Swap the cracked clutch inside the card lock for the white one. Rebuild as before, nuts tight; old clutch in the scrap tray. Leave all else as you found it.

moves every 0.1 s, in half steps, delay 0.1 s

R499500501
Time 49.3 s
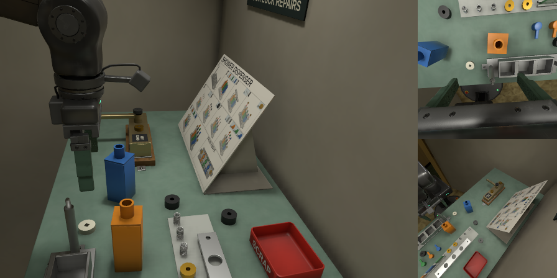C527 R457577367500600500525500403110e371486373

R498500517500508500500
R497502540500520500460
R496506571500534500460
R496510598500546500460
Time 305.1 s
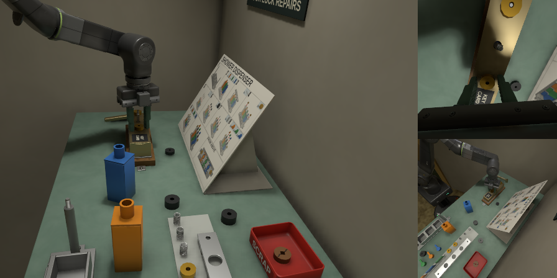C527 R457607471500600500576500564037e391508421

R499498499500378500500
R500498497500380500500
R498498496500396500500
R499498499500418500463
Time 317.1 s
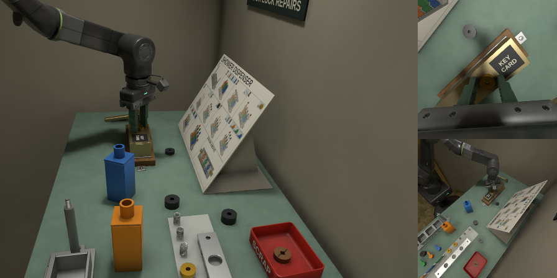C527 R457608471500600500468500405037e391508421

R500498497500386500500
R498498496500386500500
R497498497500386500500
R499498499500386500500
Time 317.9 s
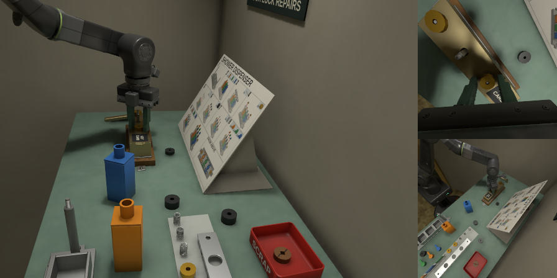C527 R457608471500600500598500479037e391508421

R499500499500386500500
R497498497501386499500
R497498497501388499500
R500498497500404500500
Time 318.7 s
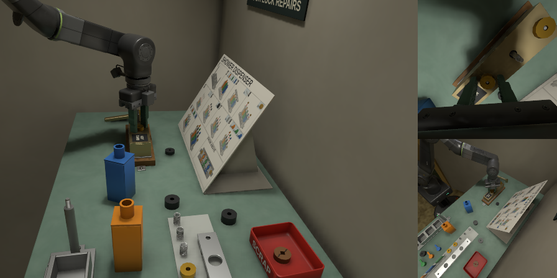C527 R457608471500600500547500588036e391508421

hold
hold
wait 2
R499498499500530500500
R499498499500562500500
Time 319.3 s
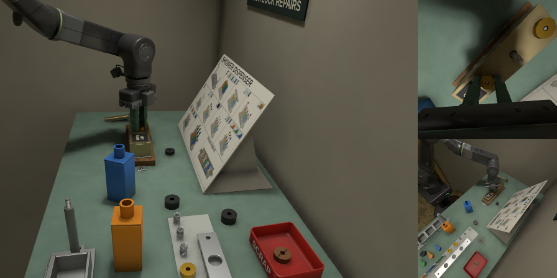C527 R457608471500600500547500588025e391508421

R499498499500590500500
R499498499500606500500
R499498499500614500500
R499498499500616500500
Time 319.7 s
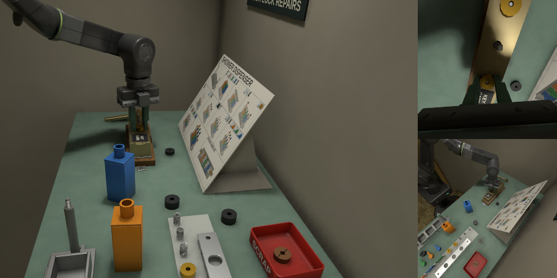C527 R457608471500600500589500546025e391508421

R499498499500618500500
R499498499500618500500
R499498499500618500500
R499498499500618500500
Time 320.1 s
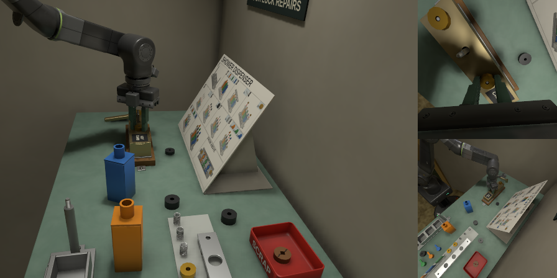C527 R457608471500600500593500463025e391508421

R499498499500616500500
R499498499499616499500
R499498499499618499500
R499498499500618500500
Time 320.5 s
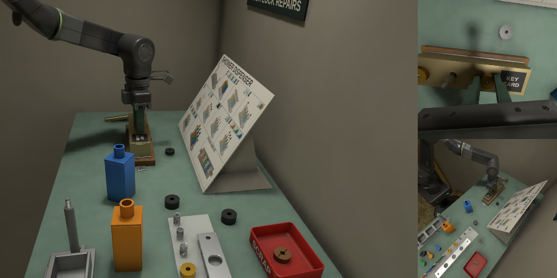C527 R457608471500600501533500405025e391508421

R500498497500618500500
R500498497500618500500
R500498497500616500500
R500498497500612500500
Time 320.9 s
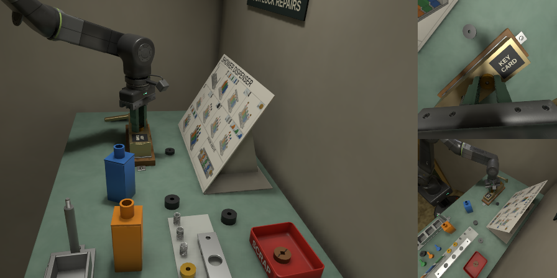C527 R457608471500600500440501420025e391508421

R500498497500586500500
R499498499500556500500
R499498499500542500500
R500498497500540500500
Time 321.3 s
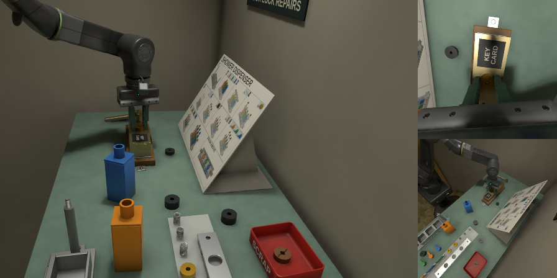C527 R457608471500600500408500460025e391508421

R500498497500540500500
R500498497500540500500
R498498496500540500500
R498498496500540500500
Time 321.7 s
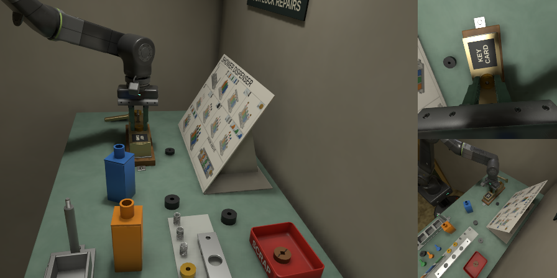C527 R457608471500600500401500487025e391508421

R499498499500542500500
R499498499500540500500
R499498499500526500500
R498498496500512500500
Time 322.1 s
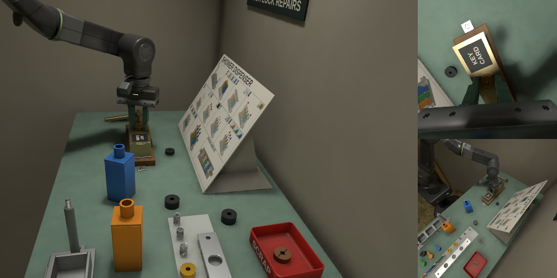C527 R457608471500600500401500516027e391508421

hold
hold
R498498496500502500515
hold
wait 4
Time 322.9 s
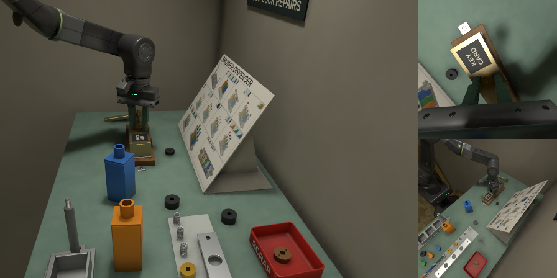C527 R457608471500600500402500518026e391508421

R497498497500502500500
R499498499
hold
hold
hold
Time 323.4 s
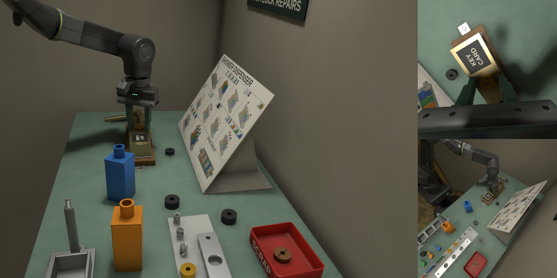C527 R457608471500600500402500519041e391508421

R499476499
R496454504500494500500
R489442530499466499500
R482446559496436499497
R478460582494414500500
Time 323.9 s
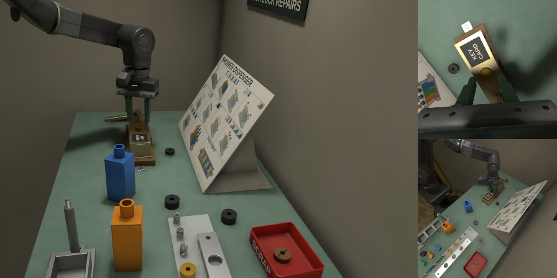C527 R456600473500600500400500509041e389507421

R474476592493400499500
R473494596494396498500
R473506596496396496500
R475518598497396495500
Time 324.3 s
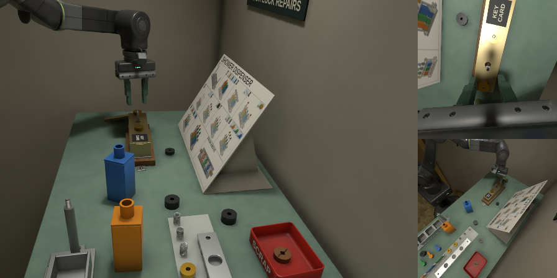C527 R450595495504600495424500435038e386515434

R475530598497396495500
R475546598498398493500
R477558592500404494500
R480558573501422496500
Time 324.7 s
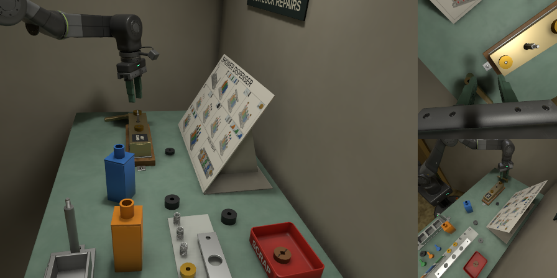C527 R446602514510599498480500402038e384523444

R486550552501444496500
R492528525503470497500
R495510506
hold
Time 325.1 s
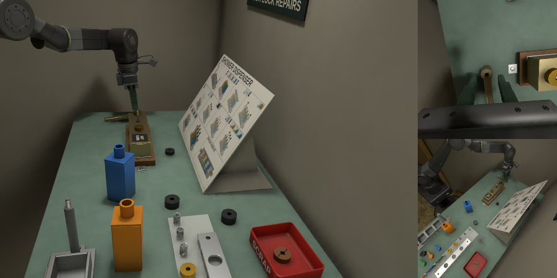C527 R442612527513599503524500403038e383531451

R500496497
R500500497
R501516499
R504534498
